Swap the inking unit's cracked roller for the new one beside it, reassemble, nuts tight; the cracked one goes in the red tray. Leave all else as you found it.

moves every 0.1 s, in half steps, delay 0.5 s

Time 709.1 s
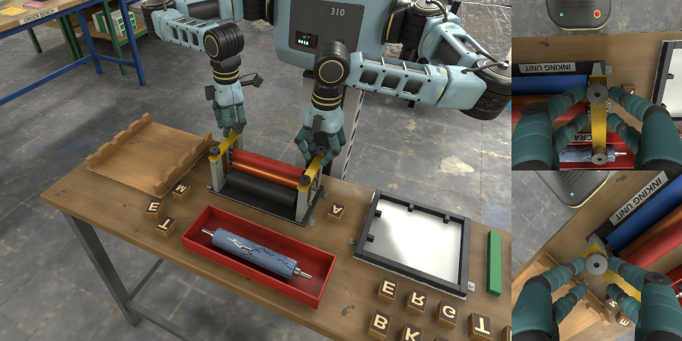C543 R481627430500600500539500408023t518481632i519520632m481519631r481480631e434579490 L534627402500600500588500452024t519520632i519480631m481483631r481520631e610583397

R502498521498626501500i500475489m500486493r500514493e494494514 L488498520500626500500i500525489m500513494e483494497
R505498524500638500500m500489495r500511495 L489498523498638501500e486494498
R509498522500642500500 L495498525498642501500e488492499
R513498521500642500500 L499498525500642500500e493498499
R516498519500642500500 L504498525500642500500e496498500
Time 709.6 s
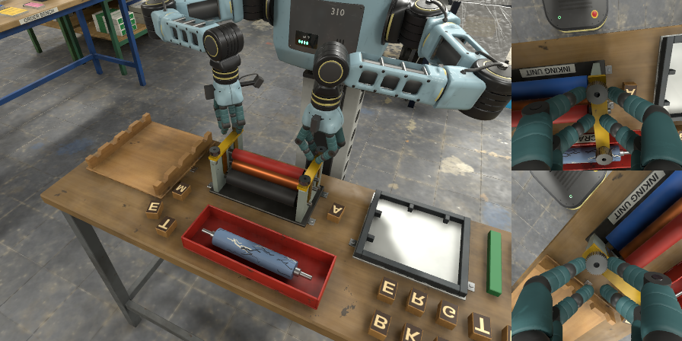C543 R481627431500600500529500404020t518482631i519518631m481508628r481492628e434579490 L534627402500600500582500442020t519518631i519482631m481493627r481508627e610583397

R521498514500642500500 L507498523500642500500e500496500
R523498511500644500500 L513498521500642500500
R523498506500644500500 L516498519500642500500
R522498500500642500500 L521498514500642500500
R522498495500642500500 L521498512500642500500
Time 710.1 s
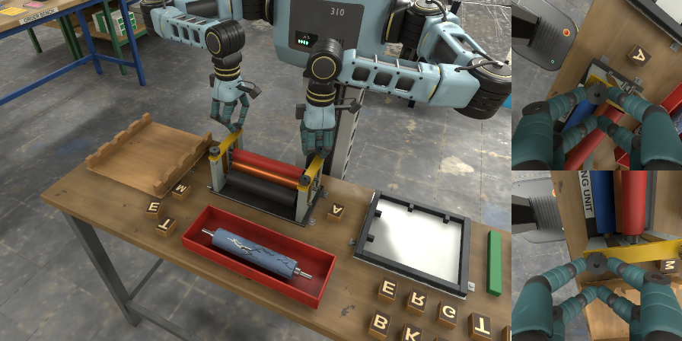C543 R482627435500600500437500422020t518482631i519518631m481506627r481495627e433578493 L532627406500600500498500400019t519518631i519482631m481495627r481506627e607582397

R521498492500642500500e510496479 L523498506500642500500
R519498488500642500500 L523498502500642500500
R515498486498642501500 L523498497500642500500
R512500483498642501500 L521498492500642500500
R506498481500642500500 L519498488500642500500
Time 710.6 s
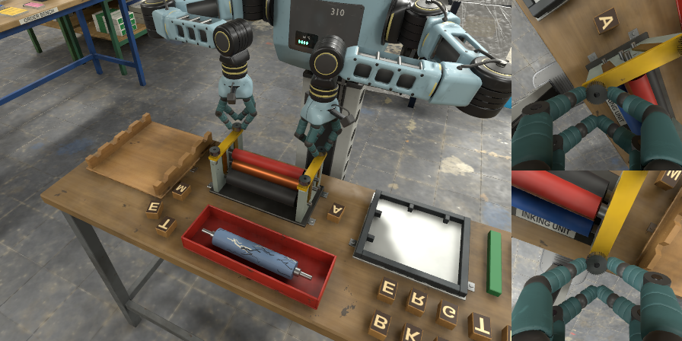C543 R486627436500600500401500516020t518482631i519518631m481506627r481495627e434579491 L535627410500600500412500452019t519518631i519482631m481495627r481506627e609581397

R501498479500642500500 L515498486500642500500e515496504
R496498479500642500500 L512498483500642500500e513494503
R493498481498642501500 L508498480500642500500e510494502
R489498483498642501500 L503498479500642500500e503498501
R485498488500642500500 L496498479500642500500e499494498
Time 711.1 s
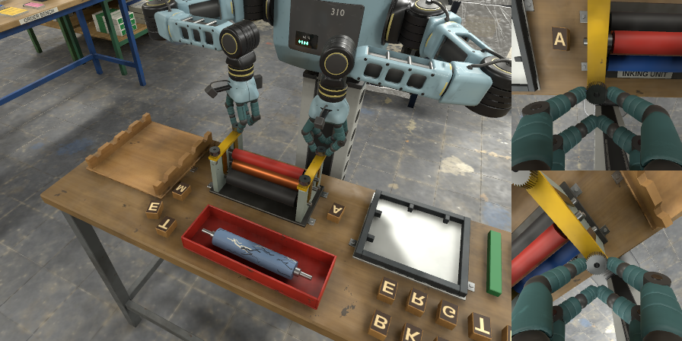C543 R490627433500600500465500594020t518483631i519518631m481506627r481495627e436579487 L539627410500600500415500552019t519518631i519482631m481495627r481506627e614582397

R482498491500642500500 L493498481500642500500
R479498495500642500500e496500506 L489498483500642500500
R479498499500642500500e494492510 L484498486501642502500
R479498504500636500500e496496509 L481498489501634502500
R487498504500596500500e496498506 L487498496499596503500
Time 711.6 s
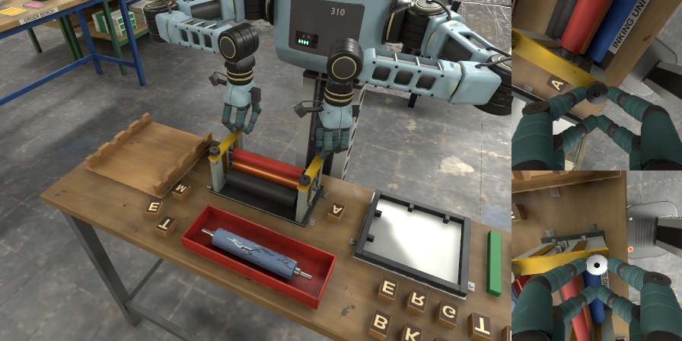C543 R489627429500600500563500577020t518483631i519518631m481506627r481495627e437579485 L542627406500600501503499600019t519518631i519482631m481495627r481506627e617581398

R493498504500552500500 L493498499498550501500
hold
hold
L501498502500500500500
hold
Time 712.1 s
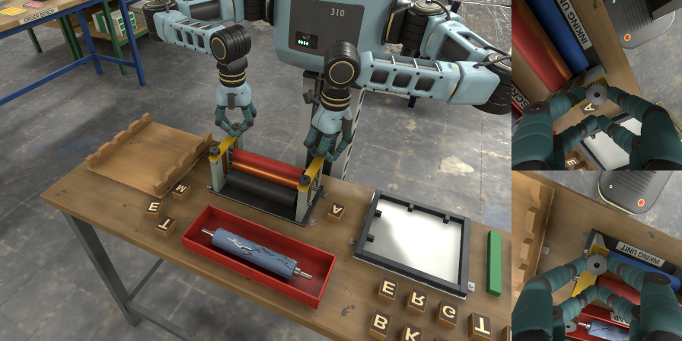C543 R485627427500600500599500484020t518482631i519518631m481506627r481495627e436579486 L539627402501600501587499548019t519518631i519482631m481495627r481506627e615580397

hold
R503498501500496500500t500513496i499481493m500492496r500508496 L501498502500496500500t500488496i500519492m500509496r500491496
R503498501500486500500t500504499i500493498m500497499r500503499 L502498504500486500500t500496499i500507498m500503499r500497499
R509498500500448500500t500499500i500501500m500501500r500499500 L508498507500448500500t500501500i500499500m500499500r500501500
R516500501500406500500t500497500i500503500m500503500r500497500 L514498511500406500500t500503500i500497500m500497500r500503500
R521500503500374500500t500495500i500505500m500505500r500495500 L517500516500374500500t500504500i500495500m500495500r500505500
R523500506500360500500t500494500i500506500m500512502r500488502 L516500519500362500500t500506500i500494500m500487502r500511502
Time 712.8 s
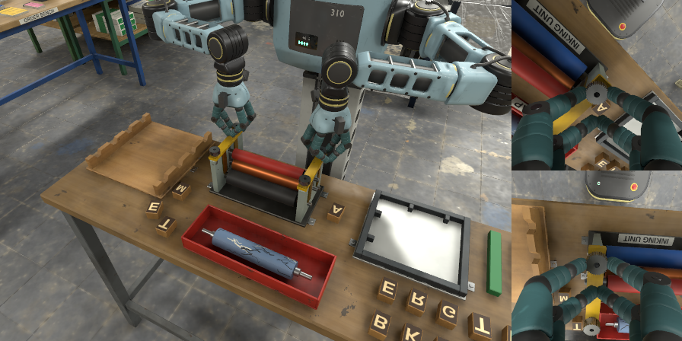C543 R483627427500600500593500463020t518482631i519518631m481506627r481495627e436579487 L538627402500600500596500528019t519518631i519482631m481495627r481506627e614580397

R523498511500358500500t500497500i500503500m500513503r500487503 L511500521500358500500t500503500i500496500m500486503r500512503
R521498514500358500500m500511503r500489503 L507498523500356500500i500499500m500488503r500510503
R516498519500358500500m500507502r500492502 L503498523500356500500r500507502
R511500521500358500500m500504501e496496504 L499498525500358500500m500496501e496500500
R507500523500358500500e496494509 L494500523500358500500m500497501e492498497
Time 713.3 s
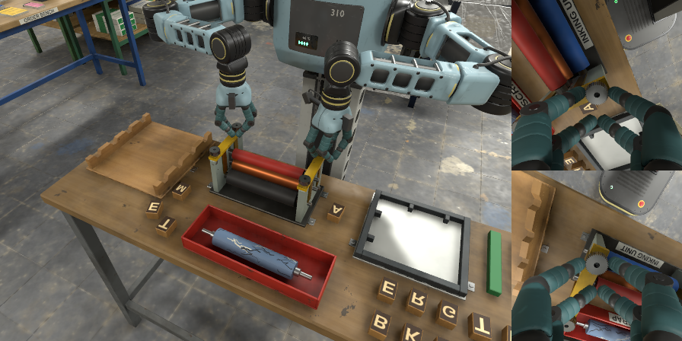C543 R486627427500600500600500507027t518479631i519521631m481509627r481492627e436579486 L540627403500600500575500567026t519521631i519479631m481492627r481509627e616580398

R504500525500358500500 L488500521500358500500r500502500e485496496
R499500525500358500500m500501500 L485500519500358500500
R494498523500358500500 L483498515500358500500
R490498521499358498500 L481498512500358500500
R485498519500358500500 L479498506500356500500
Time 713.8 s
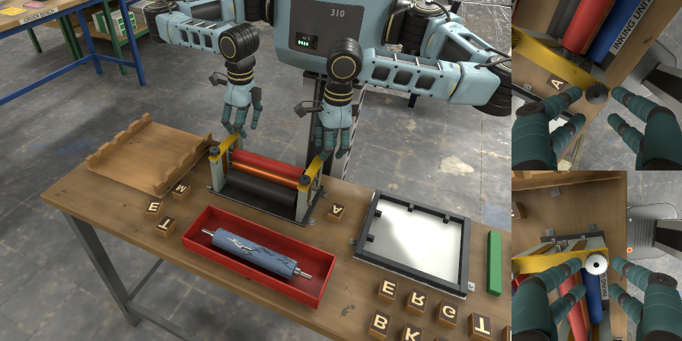C543 R490627430500600501544499590033t518476631i519525631m481522631r481478631e437579485 L541627407500600500479500598033t519525631i519476631m481478631r481522631e617581398

R483500515500356500500 L479498502500358500500
R479498513500356500500 L479500497500358500500
R479498506500358500500 L481500494500358500500
R479498502500358500500e494496514 L483500488500356500500
R480500496500358500500e493492513 L486498485500358500500
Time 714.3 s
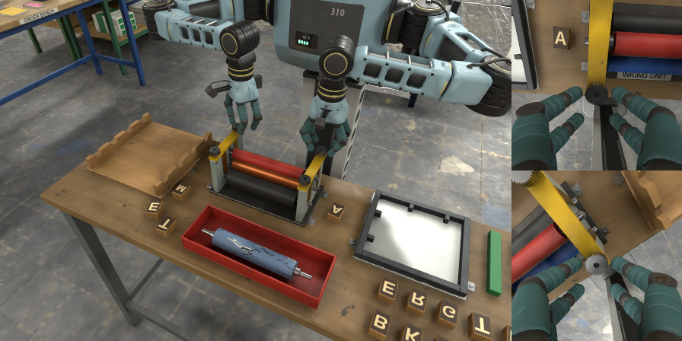C543 R489627434500600500444500583033t518476631i519525631m481524631r481477631e435579488 L538627411500600500405500531032t519524631i519476631m481476631r481524631e613581397

R481500494500358500500 L490498480500358500500
R483500488500358500500 L495500480499358498500e495496498
R486498485500358500500 L498498479499358498500e497496499
R491498482500356500500 L504498480497358499500e504498500
R493500481500358500500 L508500480498358501500e512500501
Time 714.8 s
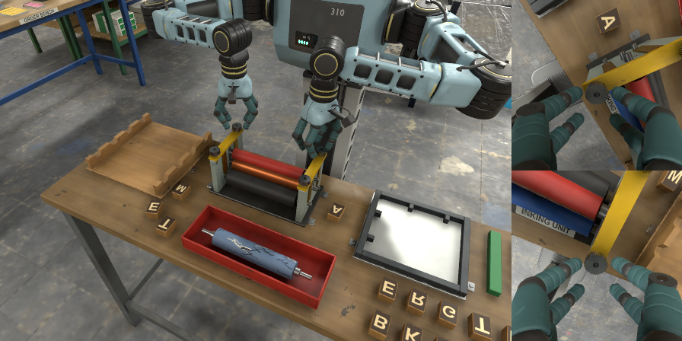C543 R485627437500600500400500492033t518476631i519525631m481524631r481477631e433579492 L534627410500600500426500432032t519524631i519476631m481476631r481524631e608582397

R499500480500358500500 L513500482498358501500e514502502
R502500481500366500500 L517500485500364500500
R504498487500404500500 L513498491500404500500
R504498494500448500500 L508498498500450500500
L503498501500484500500
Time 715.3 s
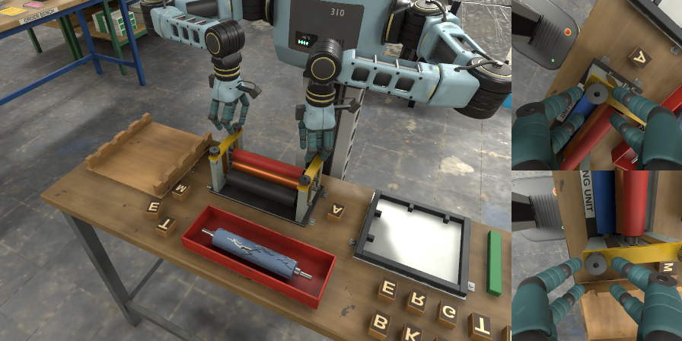C543 R481627434500600500457500410033t518476631i519525631m481524631r481477631e433578493 L532627405501600500522500402032t519524631i519476631m481476631r481524631e607582396

hold
hold
R501500502498502501500t500506500i500494500m500495500r500505500 Lt500494500i500506500m500505500r500495500
Rt500510500m500490500r500509500 L501500502500502500500t500490500i500510500r500490500
R501500502500504500500t500505500i500494500m500496500r500504500 L501500502500504500500t500495500i500505500m500506500
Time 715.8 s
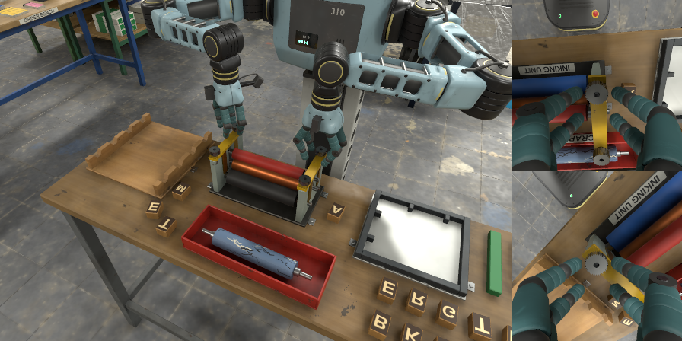C543 R481627430500600500538500408033t518476631i519525631m481524631r481477631e434578490 L534627402500600500587500451032t519524631i519476631m481476631r481524631e610582397

R501498502500504500500t501500500i500494500m500495500r500504500 Lt499500500m500506500r500496500
R501498502500506500500t500504498i500494498m500497499r500503499 L499500503500506500500t500500499i500500499r500497500
R500500504500516500500t500511496i500486494m500487495r500512495 L497500504500516500500t500492497i500511496m500508497r500493497
R499500512500552500500t500517493i500478490m500480491r500520491 L496498509500554500500t500485495i500520492m500515493r500484493
R498498519500594500500t500518493i500476489m500480491r500520491 L491498513500594500500t500481493i500526489m500521489r500479489
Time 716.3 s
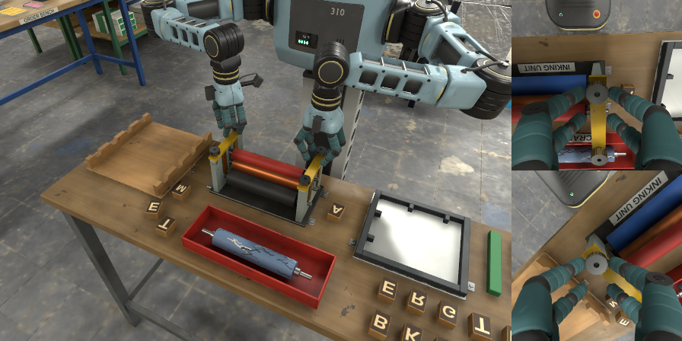C543 R481627430500600500539500408024t518481632i519520631m481518631r481482631e434578490 L534627402501600500588500452022t519519632i519481631m481480631r481518631e610582397

R500498522500626500500m500487494r500513494 L489498519500626500500m500516492r500484492
R505498524500638500500m500489495 L489498523500638500500m500511494r500489494
R509498522500642500500 L495498525501642502500r500489495
R513498521500642500500 L499498525501642502500
R518498518500642500500e500498500 L504498525501642502500
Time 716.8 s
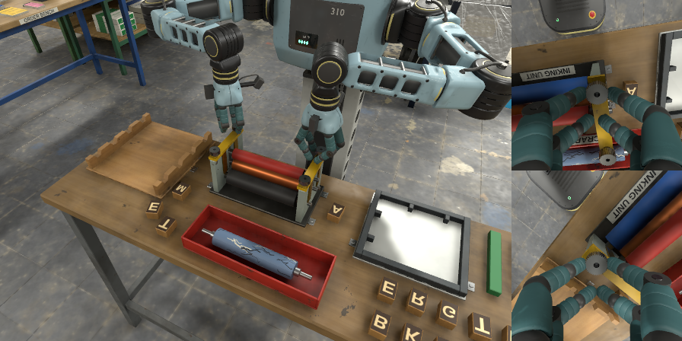C543 R481627431500600500522500402020t518482630i519518631m481506627r481494626e434578491 L534627403501600500577500436020t519518631i519482631m481492628r481506627e609582397

R521498514500642500500e502498495 L507498523500642500500
R522498509500644500500e504496491 L513498521500642500500e504494500
R523498506500644500500e506498486 L516498519500642500500e512494501
R522498500500642500500 L521498514500642500500
R522498495500642500500 L521500512500640500500
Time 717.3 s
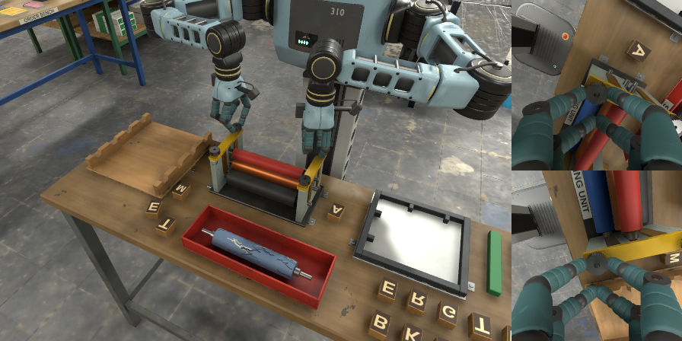C543 R482627435500600500429500429020t518482630i519518631m481505627r481494627e433579493 L532627407500600500487500401019t519518631i519482631m481494627r481505627e607582397

R521498492500642500500 L523498506500642500500
R519498488500642500500 L523498502500642500500
R515498486500642500500 L523498497500642500500
R512498483500642500500 L521498492500642500500
R506498481498642501500 L519498488500642500500
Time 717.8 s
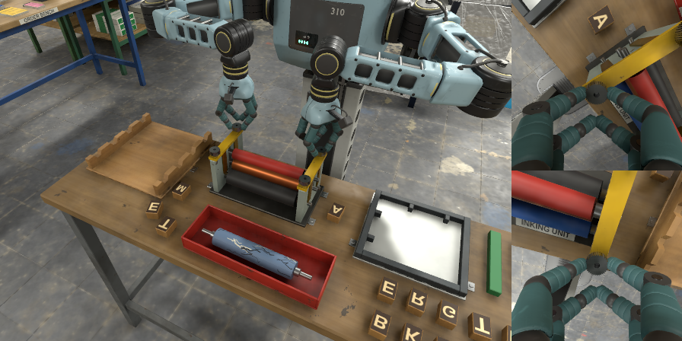C543 R487628436500600500404500526020t518483630i519518631m481505627r481494627e434579491 L535627411500600500407500462019t519518631i519482631m481494627r481505627e609581397

R503498479498642501500e508494485 L517498485500642500500
R496498479498642501500 L512498483500642500500
R493498481500642500500 L508498480500642500500
R489498483500642500500 L503500479500642500500e504490500
R485498488500642500500 L498500479501642502500
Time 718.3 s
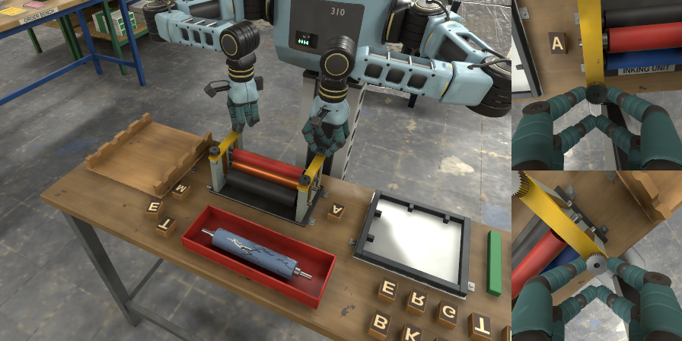C543 R490628433500600501475499597020t518483630i519518631m481505627r481494627e436579487 L540628410500600500421500561019t519517631i519482631m481494627r481505627e614581397

R482498491500642500500 L492498479500642500500
R479498495500642500500 L488498481500642500500
R479498499500642500500 L484498486500642500500
R479498502500636500500 L483498488500634500500
R486498503500596500500 L487498496500596500500
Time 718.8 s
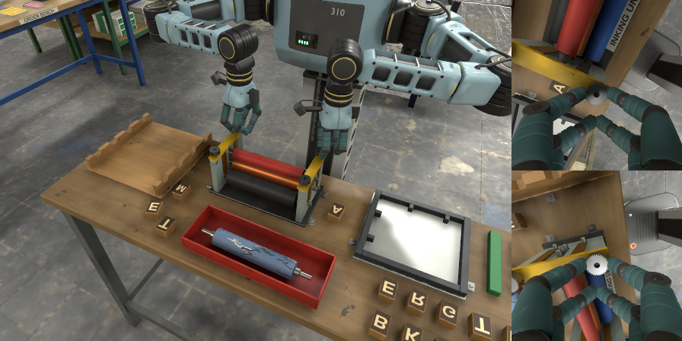C543 R489628428500600500571500570020t518483630i519518631m481505627r481494627e437579485 L541628406500600500513500599019t519517631i519482631m481494627r481505627e617581398

R493498504500552500500 L493498499
Rt501514495i500479491m500493496r500508496
Rt501515495i500477490m500491495r500510495
Rt500511497i500484494m500497499r500503499
Rt500509497i500487495m500497498 Lt500488496i500520492m500508496r500492496
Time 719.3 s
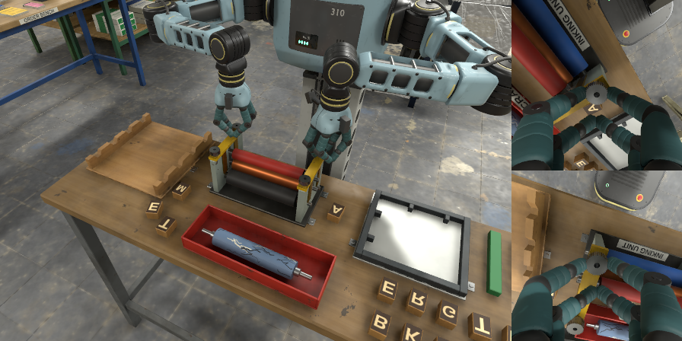C543 R484628427500600500597500476020t518483630i519518631m481505627r481494627e436580486 L539628402501600500591499540019t519518631i519482631m481494627r481505627e615580397

R503498501500496500500t500503499i500495499m500499500r500501500 L501498502500498500500t500496499i500507498m500503499r500497499
R503498501500486500500t500499500i500501500m500501500r500499500e504490494 L502498504500486500500t500501500i500499500m500499500r500501500
R509498500500446500500t500497500i500503500m500503500r500497500 L508500507500448500500t500503500i500497500m500497500r500503500
R516498501500404500500t500496500i500505500m500505500r500495500 L514500511500404500500t500504500i500495500m500495500r500505500
R521500503500374500500t500494500i500506500m500512502r500489502 L516500514500374500500t500506500i500493500m500489502r500513502
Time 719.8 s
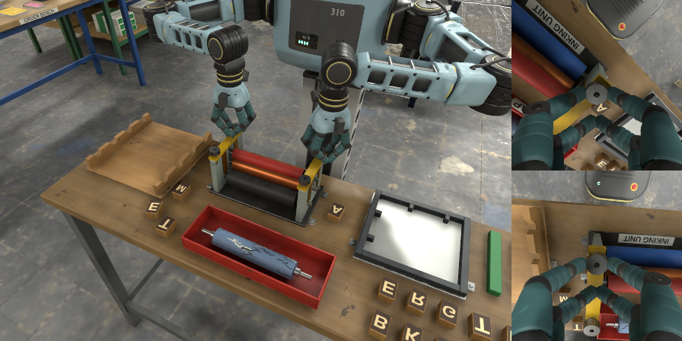C543 R483628427500600500593500462020t518482631i519518631m481506627r481494627e436580487 L538628402501600500596499528019t519518631i519482631m481494627r481505627e614581397

R523500506500362500500t500497500i500503500m500513503r500488503 L516498519500362500500t500503500i500496500m500488503r500514503
R523500511500358500500m500511503r500489503 L513498521500358500500i500499500m500490503r500512503
R519498515498358501500m500507502r500493502 L509498522500358500500m500493502r500508502e505498502
R516498519498358501500m500504501r500496501 L504500525500356500500e504496500
R513498521500358500500r500497501 L499500525500358500500
